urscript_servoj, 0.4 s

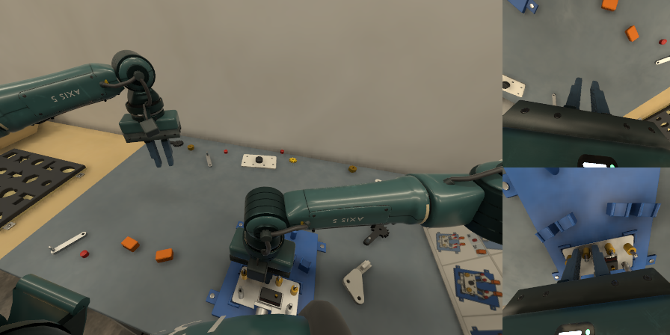R joints 85 4 -102 108 -98 80 106, 295 61 30, -1 0 -100, 0 -100 0, 22. L joints 97 68 -89 105 -85 97 -115, 430 348 169, -1 0 -100, -48 88 0, 18. Torso joints 348. Base. Head 17 40. Camera 111 25 485, 73 22 -64, 29 -96 0
servoj([1.4826, 0.0642, -1.7730, 1.8920, -1.7122, 1.3961, 1.8461]) # right
rq_move(203) # right
servoj([1.6928, 1.1947, -1.5466, 1.8278, -1.4831, 1.6982, -2.0026]) # left
rq_move(214) # left
set_torso([0.348])
set_base([0.000, 0.000, 0.0000])
set_head([0.2962, 0.7009])

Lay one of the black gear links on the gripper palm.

servoj([1.5312, 0.0744, -1.7136, 1.9164, -1.6482, 1.4401, 1.8466]) # right
rq_move(214) # right
set_base([0.000, 0.000, -0.0001])
set_head([0.2935, 0.7009])
